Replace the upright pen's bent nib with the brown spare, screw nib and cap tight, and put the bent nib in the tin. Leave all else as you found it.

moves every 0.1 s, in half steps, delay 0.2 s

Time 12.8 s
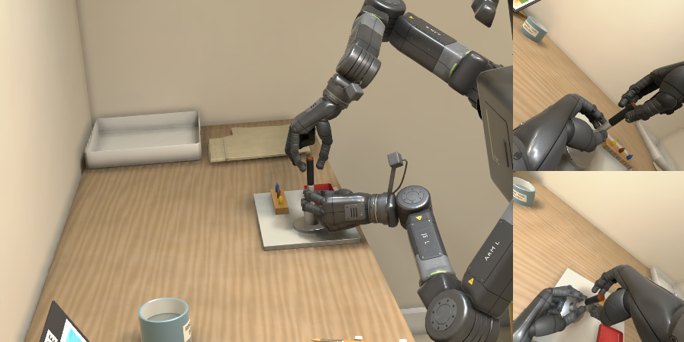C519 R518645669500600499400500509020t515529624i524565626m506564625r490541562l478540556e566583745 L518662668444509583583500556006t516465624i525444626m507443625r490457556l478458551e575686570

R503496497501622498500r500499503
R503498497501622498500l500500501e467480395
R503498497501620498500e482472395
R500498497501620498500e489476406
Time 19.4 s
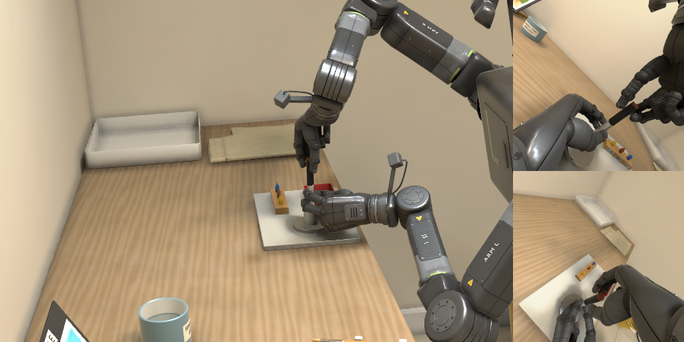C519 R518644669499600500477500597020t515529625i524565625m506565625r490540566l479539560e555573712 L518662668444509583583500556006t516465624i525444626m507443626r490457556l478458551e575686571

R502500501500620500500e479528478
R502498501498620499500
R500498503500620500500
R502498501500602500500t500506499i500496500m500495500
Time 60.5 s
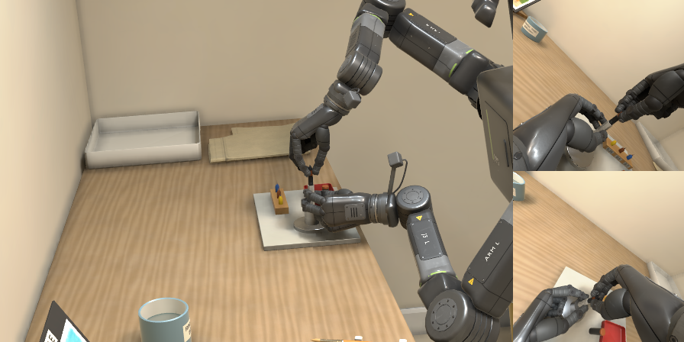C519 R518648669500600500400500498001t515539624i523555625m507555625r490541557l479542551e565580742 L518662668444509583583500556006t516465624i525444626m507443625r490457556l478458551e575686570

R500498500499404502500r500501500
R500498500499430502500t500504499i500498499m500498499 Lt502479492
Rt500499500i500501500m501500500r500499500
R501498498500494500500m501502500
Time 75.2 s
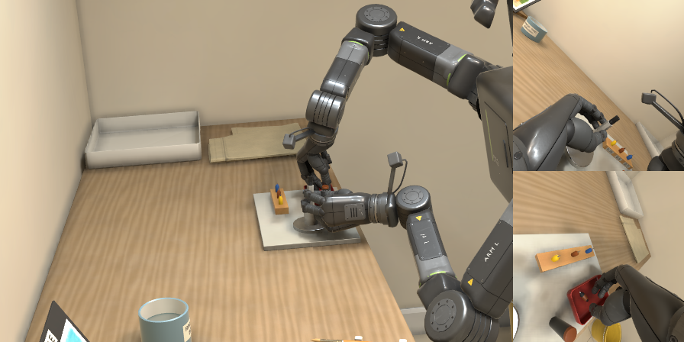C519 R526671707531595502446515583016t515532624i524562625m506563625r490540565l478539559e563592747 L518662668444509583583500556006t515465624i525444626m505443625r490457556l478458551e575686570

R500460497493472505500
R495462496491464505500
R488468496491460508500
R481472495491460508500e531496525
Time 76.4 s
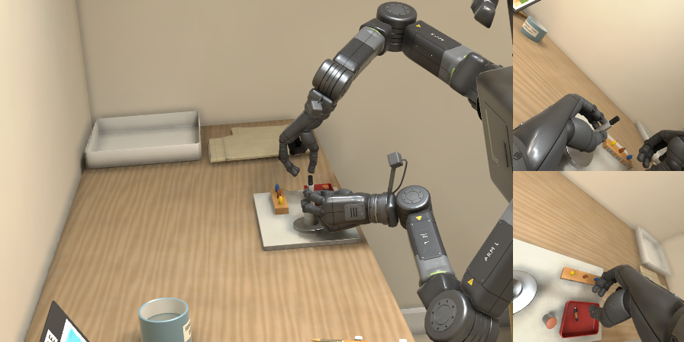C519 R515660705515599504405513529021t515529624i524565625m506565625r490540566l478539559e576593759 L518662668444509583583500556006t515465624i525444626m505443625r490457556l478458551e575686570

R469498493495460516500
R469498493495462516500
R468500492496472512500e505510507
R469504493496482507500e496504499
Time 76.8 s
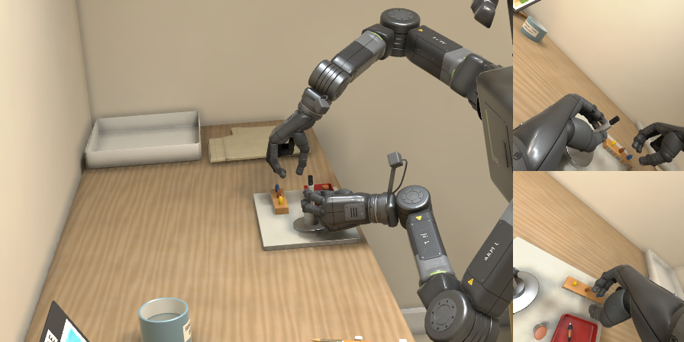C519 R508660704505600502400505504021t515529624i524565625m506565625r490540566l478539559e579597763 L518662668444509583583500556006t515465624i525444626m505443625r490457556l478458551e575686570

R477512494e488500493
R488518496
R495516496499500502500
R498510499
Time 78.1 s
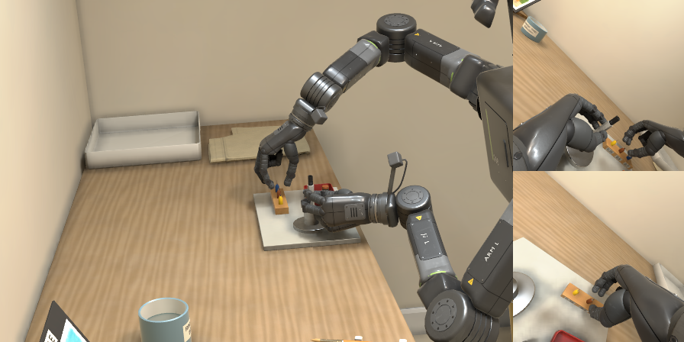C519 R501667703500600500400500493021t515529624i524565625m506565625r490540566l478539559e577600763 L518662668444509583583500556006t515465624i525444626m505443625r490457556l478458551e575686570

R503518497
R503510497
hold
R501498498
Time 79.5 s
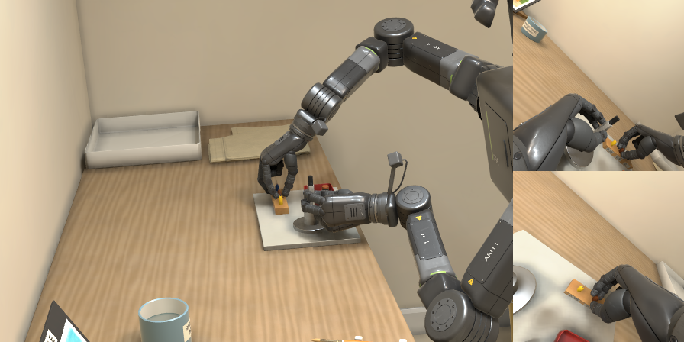C519 R502672703500600500400500493006t515536624i524556626m506558625r490540566l478539559e576603763 L518662668444509583583500556006t515465624i523444626m505443625r490457556l478458551e575686570

Rt500503499i499498499m500499499
Rt501507497i499497498m500498498r500501498l501500498
Rt501508497i499498498r500500497
Rt501508498i499496499m500495499l501500497
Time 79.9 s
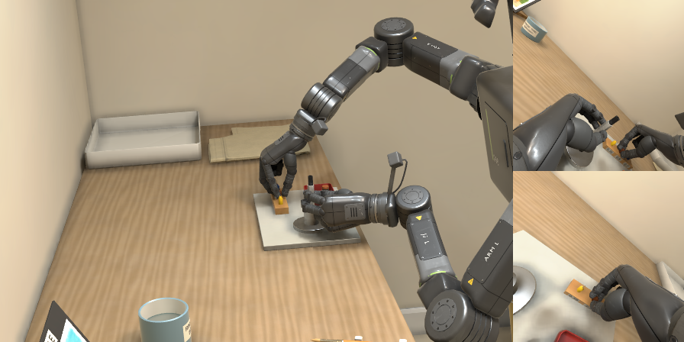C519 R502672703500600500400500493002t515536625i524552626m506554626r490540566l478539559e576603763 L518662668444509583583500556006t515465624i523444626m505443625r490457556l478458551e575686570

Rr500500497
Ri499495499m499495498r500500497l500500498
Rl500500498
Rr500501497l500501498
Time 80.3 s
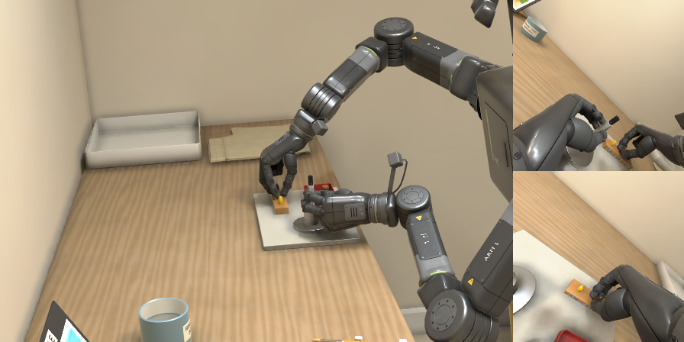C519 R502672703500600500400500493001t515538624i524553626m507555626r490540562l479539556e576603763 L518662668444509583583500556006t515465624i523444626m505443625r490457556l478458551e575686570

hold
hold
R501492498r500501499l500501498
R501486498
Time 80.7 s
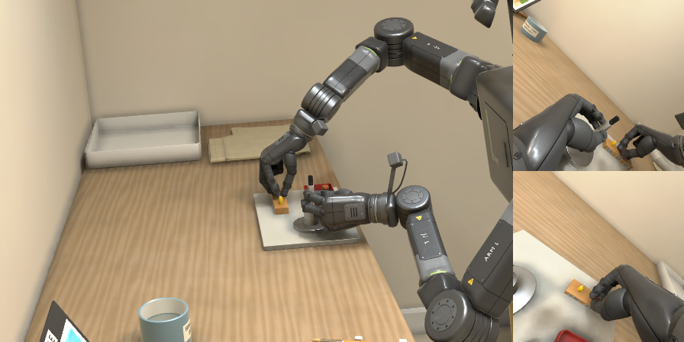C519 R502672703500600500400500493000t515538624i524551626m506554625r490541559l479540554e576603763 L518662668444509583583500556006t515465624i523444626m505443625r490457556l478458551e575686570

R501480498
R501478498r500501499
R501472498 Lt502479492
R501460498
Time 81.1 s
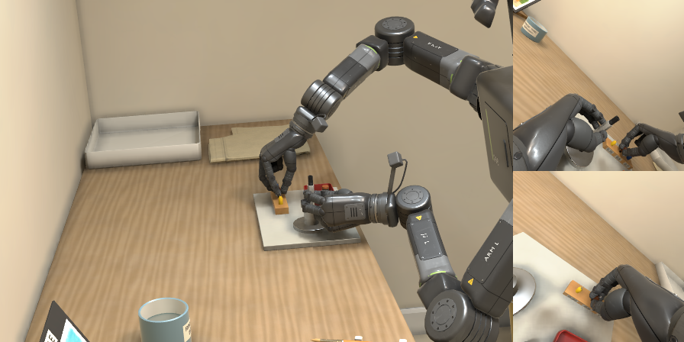C519 R502670703500600500400500493000t515538624i524551626m506554625r490541558l478541552e577602763 L518662668444509583583500556006t515465624i523444626m505443625r490457556l478458551e575686570

R503430497500506500500e510470498
R505402494500516500500e508456491
R512388476502534501500e493440474
R524398455501550498500e476432454
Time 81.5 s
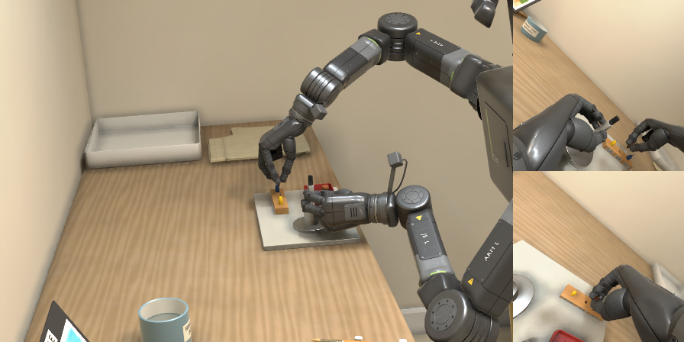C519 R502661703500600499400500495000t515538624i524551626m506554625r490542557l478541552e578600763 L518662668444509583583500556006t515465624i523444626m505443625r490457556l478458551e575686570

R537426427501560498500
R545450407501564498500
R550476394500566500500
R553488391500566500500
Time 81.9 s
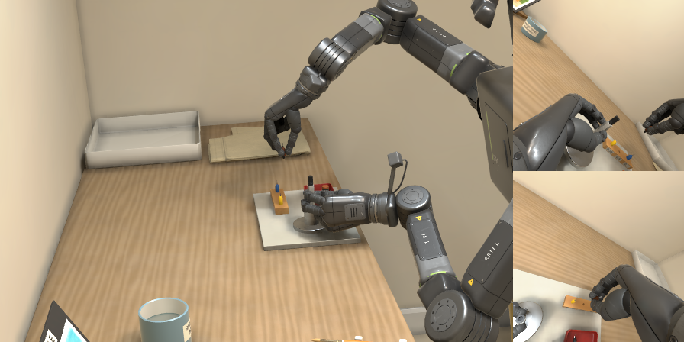C519 R506644694500600500404500527000t515538624i524551626m506554625r490542557l478541552e575587756 L518662668444509583583500556006t515465624i523444626m505443625r490457556l478458551e575686570

R550498398500560500500e440450374
R542504413501550498500
R528512443500532500500
R516518471
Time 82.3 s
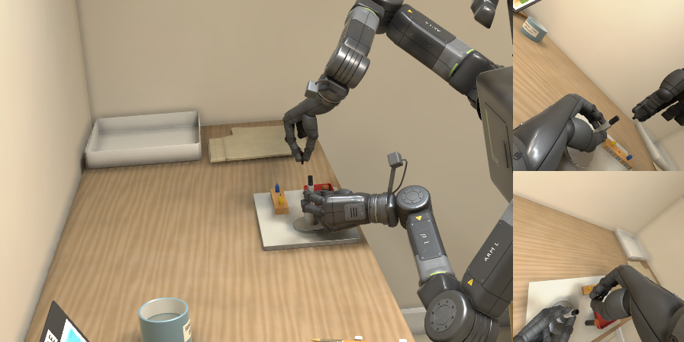C519 R515642675500600500422500563000t515538624i524551626m506554625r490542557l478541552e562576734 L518662668444509583583500556006t515465624i523444626m505443625r490457556l478458551e575686570

R506514492
hold
hold
hold
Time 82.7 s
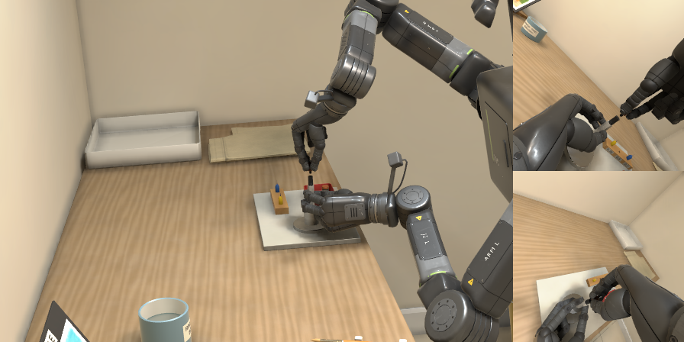C519 R518645669500600500429500570000t515538624i524551626m506554625r490542557l478541552e558574724 L518662668444509583583500556006t515465624i523444626m505443625r490457556l478458551e575686570

R500500500
R499502502
R499504502
R500504500
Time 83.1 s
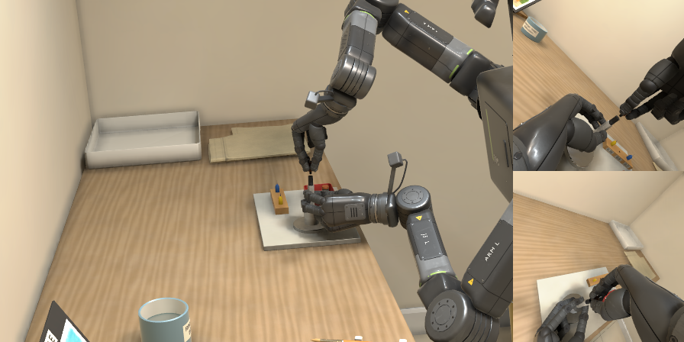C519 R518645669500600500428500570000t515538624i524551626m506554625r490542557l478541552e558575724 L518662668444509583583500556006t515465624i523444626m505443625r490457556l478458551e575686570

hold
R503502500
R503502500
R503504500
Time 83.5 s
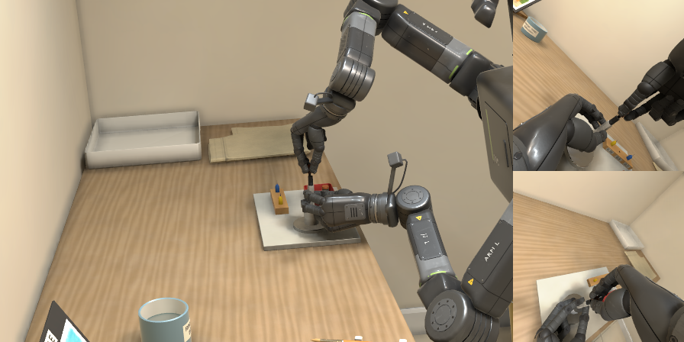C519 R518646669500600500429500570000t515538624i524551626m506554625r490542557l478541552e558575724 L518662668444509583583500556006t515465624i523444626m505443625r490457556l478458551e575686570

hold
hold
hold
R501498498
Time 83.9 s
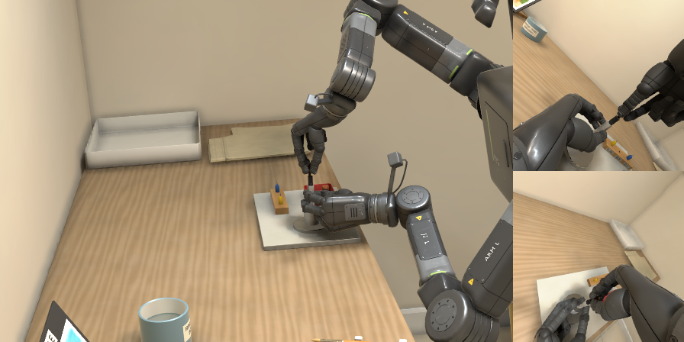C519 R518647669500600500429500570000t515538624i524551626m506554625r490542557l478541552e557575724 L518662668444509583583500556006t515465624i523444626m505443625r490457556l478458551e575686570

R501496498
R501492498
R503490500
hold
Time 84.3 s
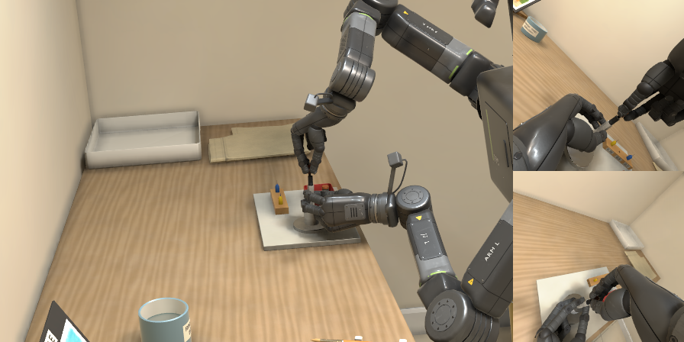C519 R518646669500600500429500570000t515538624i524551626m506554625r490542557l478541552e557575724 L518662668444509583583500556006t515465624i523444626m505443625r490457556l478458551e575686570

hold
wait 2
R501498498t499507498
R503500497
R503502497
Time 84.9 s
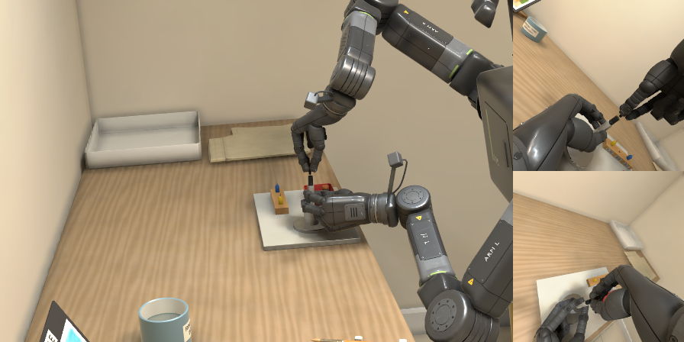C519 R518645669500600500428500570000t515538624i524551626m506554625r490542557l478541552e558575724 L518662668444509583583500556006t515465624i523444626m505443625r490457556l478458551e575686570

R501504498
R501504498
R503504500
hold
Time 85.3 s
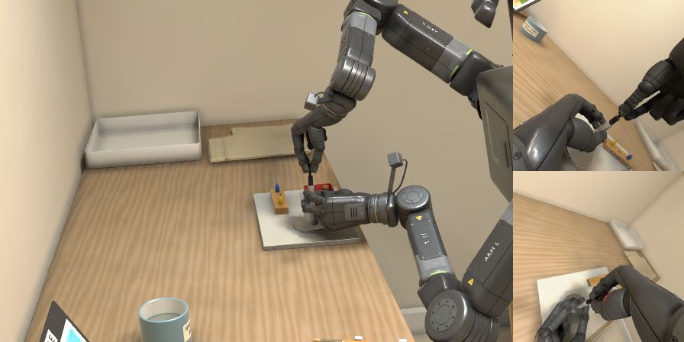C519 R518646669500600500429500570000t514539624i524551626m506555625r490542557l478541552e558575724 L518662668444509583583500556006t515465624i523444626m505443625r490457556l478458551e575686570

R503502500t500506498i499498499 Lt501479492i498513495
Rl500500501
Rr500500501
hold
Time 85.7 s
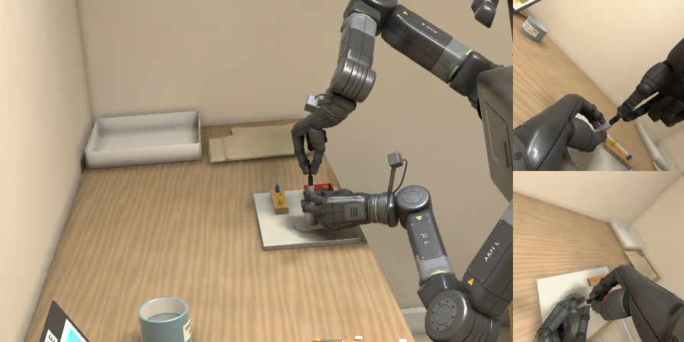C519 R518647669500600500428500570000t514539624i524551626m506555625r490542557l478541552e557576724 L518662668444509583583500556006t515465624i523444626m505443625r490457556l478458551e575686570

hold
R501500498t501507498i499497499m500495498
R501502498500506500500r500500499l501500499
R501502498500538500500
R500498500500576500500
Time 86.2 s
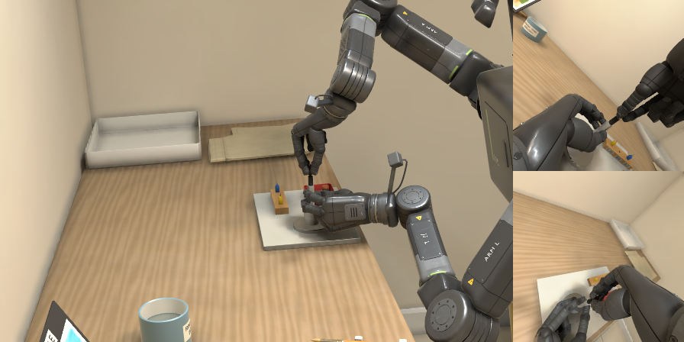C519 R518647669500600500428500570000t514539624i524551625m506555625r490542558l478541553e557576724 L518662668444509583583500556006t515465624i524444626m505443625r490457556l478458551e575686570

R500498497500600500500r499501499e478494423
R500498497501606498500t501509497i499496498m500494497e486486419
R501498498500608500500r500501499l500501499
R500498500500606500500
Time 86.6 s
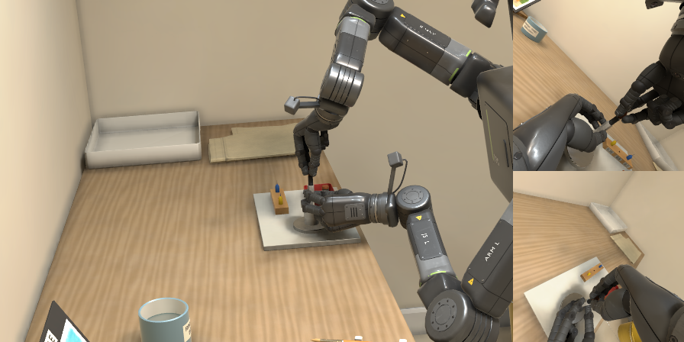C519 R518648669500600499461501592000t515539624i524551625m506554625r490542557l479541552e554576716 L518662668444509583583500556006t515465624i524444626m505443625r490457556l478458551e575686570

R500498503500608500500r500500499e481522466
R499498502500608500500
R502498501500606500500
R502498501500606500500
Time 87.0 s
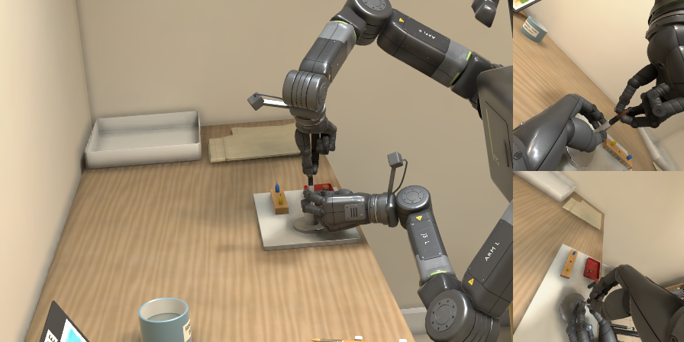C519 R517648669500600500530500595000t515539624i524551625m506555625r490543557l478542551e551577705 L518662668444509583583500556006t515465624i524444626m505443625r490457556l478458551e575686570

R503498503500606500500
R502498501500600500500t500507498i499498499m500495498
R502498501500566500500t500502499i500499499m500498499
R502498501500526500500t500499500i500501500m500501500
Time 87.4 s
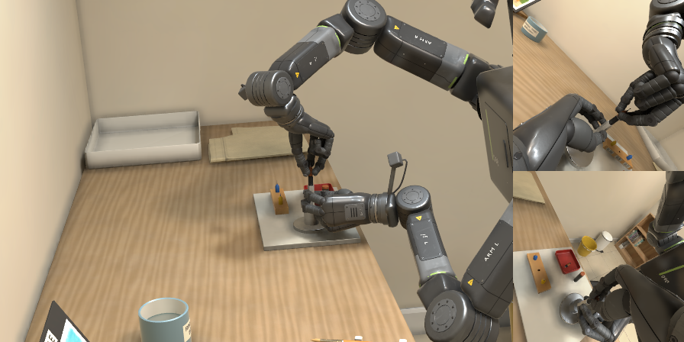C519 R517648669500600500584500554000t515539624i524551625m506555625r490543556l478542551e549581705 L518662668444509583583500556006t515465624i524444626m505443625r490457556l478458551e575686570

R503498500500498500500t500499500i500501500m500501500
R501498498500484500500t500498500i500502500m500502500
R503498497500450500500t500497500i500503500m500502500
R503498497500412503500t500494500i501507500m500506500r500499501l500499501
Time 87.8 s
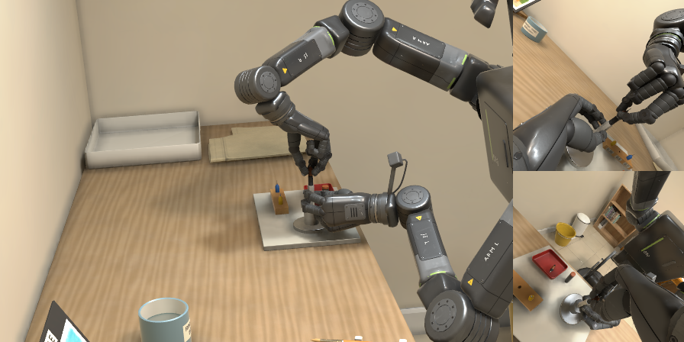C519 R517647669500600500596500529001t515538624i524552625m506556626r490543556l478542551e548582708 L518662668444509583583500556006t515465624i524444626m505443625r490457556l478458551e575686570

R505498497502386501500t500496500i500509500m500506500r500498504l500500503
R505498497502380501500i499508500m500504500r500499503l500499504e512476492
R504498498500382500500i499503500m500501500r500499507l501497504 Lt502479492
R503498500500382500500l501498505
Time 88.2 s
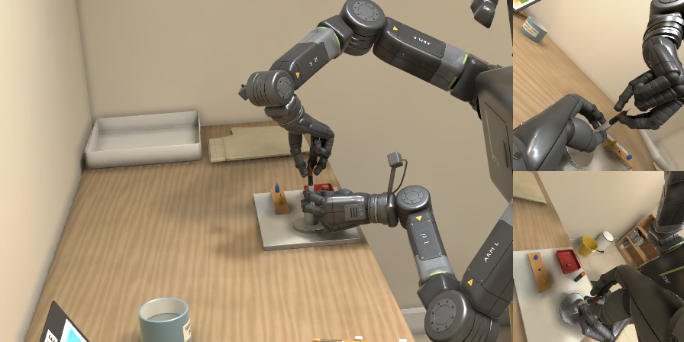C519 R517648669500600500572501570012t515533624i525558625m506561625r490542558l478541552e549581706 L518662668444509583583500556006t515465624i524444626m505443625r490457556l478458551e575686570

R503498500500380500500l500500503e522474533
R503498500500382500500m500499500r500500502l500500503
R504496501500382500500r500500502
R504498501500382500500
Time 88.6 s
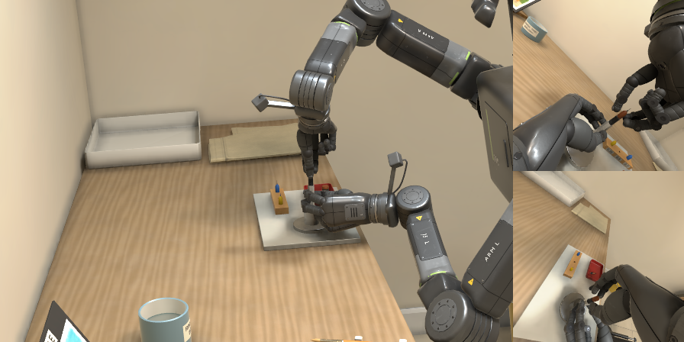C519 R518648669500600500502500600014t515532624i524561625m506562625r490541564l479539558e552577709 L518662668444509583583500556006t515465624i524444626m505443625r490457556l478458551e575686570

R504498501502380501500e534498588
R504498501502380501500
R504496501502382501500
R503498503500382500500e547540613
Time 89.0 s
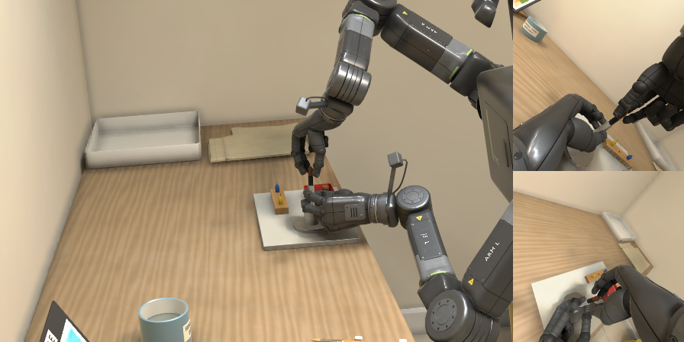C519 R518648669500600500431501572014t515532624i524561625m506561625r490541566l478539559e557575722 L518662668444509583583500556006t515465624i524444626m505443625r490457556l478458551e575686570

R502498501500382500500
R500498503500382500500
R502498501500388500500e544556582
R499498502498398499500
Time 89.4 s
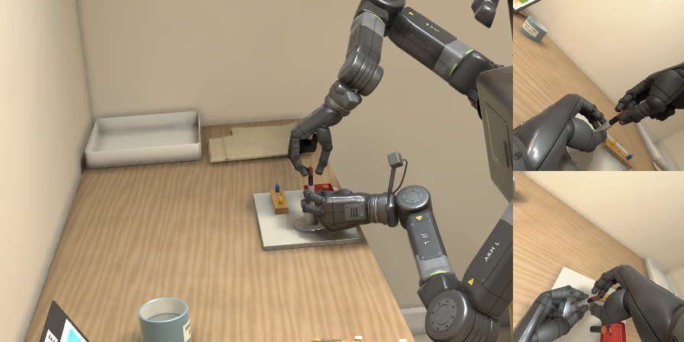C519 R519648669500600500400500504014t515532624i524561625m506561625r490541566l478539559e566581742 L518662668444509583583500556006t515465624i524444626m505443625r490457556l478458551e575686570

R500498500497422500500t500504501i500497501m500495500
R497498500497452500500t500504501
R500498500500478500500t500505500i500496500m500494500
R501498498500488500500t500507500i500493500m500494500
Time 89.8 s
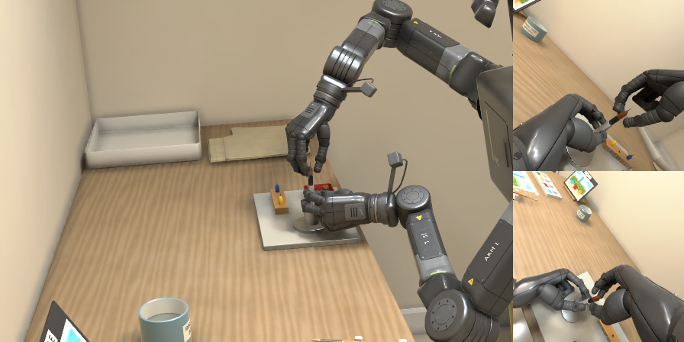C519 R518648670500600500419500441013t515533624i524561625m506560626r490541566l478539559e572590755 L518662668444509583583500556006t515465624i524444626m505443625r490457556l478458551e575686570

R501498498500492500500t500507500m500494500
R501498498500492500500t500501499i500494499m500500499
R501500498500512500500t500506498i499498499m500497498
R503500497500546500500t501511496i499497498m499495497r500500498l501500498
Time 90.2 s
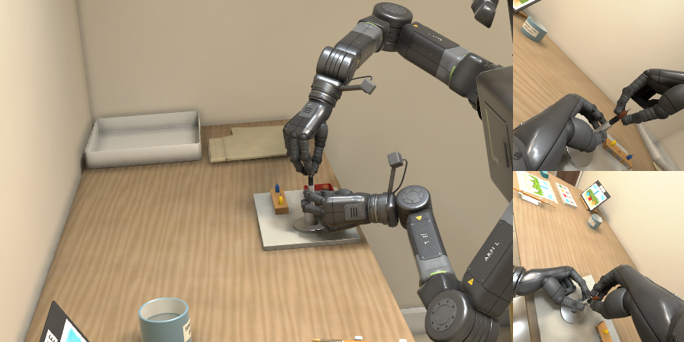C519 R518648670500600500427499431002t515538626i524555626m507555627r490541566l478539559e572592756 L518662668444509583583500556006t515465624i524444626m505443625r490457556l478458551e575686570

R505498497500576500500t501510497i499499499r500500497
R504498495501594498500i499498499l501500497
R501498496500606500500t501509497i499496499r500500497 Lt503479492
R499498494502616501500t501510497r500500497l500500498
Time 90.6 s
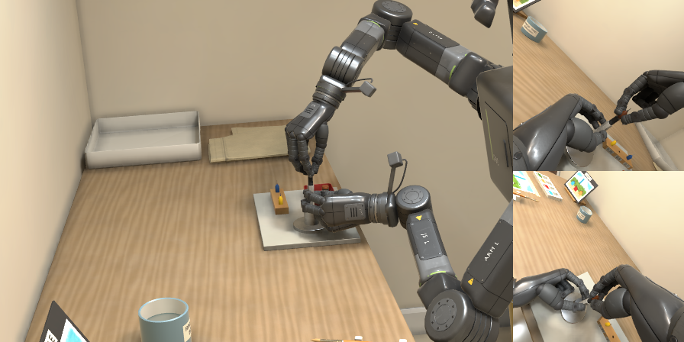C519 R518648670500600500413500451000t515539625i524554625m506554626r490541564l479539558e571589754 L518662668444509583583500556006t515465624i524444626m505443625r490457556l478458551e575686570

R501496496502622501500i499495498m500496498l500500498e448442390
R501496496503624500500r500500497l500501498
R501498496503626500500l501501498
R501498496503626500500r500501497l501501498e456480386
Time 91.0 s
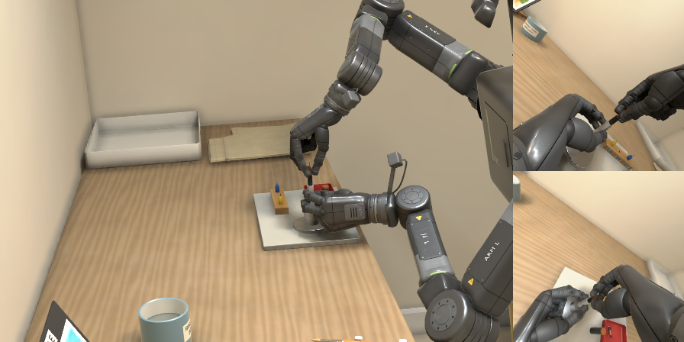C519 R518648669500600499402500520000t515540625i524555626m506553625r490540561l479539555e563580739 L518662668444509583583500556006t515465624i524444626m505443625r490457556l478458551e575686570

R501498496500626500500
R500498497500626500500r500501498l500501498e472494405
R500498497501626498500
R500496500501624498500e478512435
